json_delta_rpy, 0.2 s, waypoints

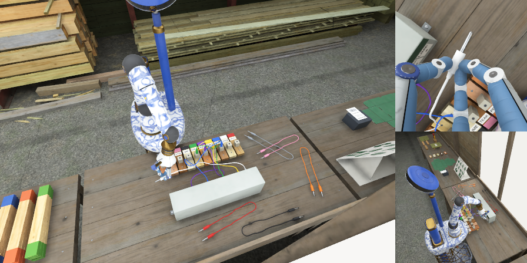R 451 -2 182, 20 -31 -93, -97 -19 -14, 5, tips 0 -22 146, 6 1 147, -4 1 145. Base. Camera 962 40 1092, -61 17 -77, 30 95 -3

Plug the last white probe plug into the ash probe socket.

{"arm": {"position": {"x": -0.2, "y": -0.1, "z": 12.2}, "rotation": {"roll": -0.6, "pitch": 0.8, "yaw": -0.6}, "grip": 0.12, "thumb": {"thumb_x": 0.0, "thumb_y": 16.3, "thumb_z": -7.9}, "index": {"index_x": -25.4, "index_y": -11.5, "index_z": -18.5}, "middle": {"middle_x": 20.5, "middle_y": -10.9, "middle_z": -15.5}}, "base": {"forward": 0.0, "left": -0.1, "turn_left": 0.0}}
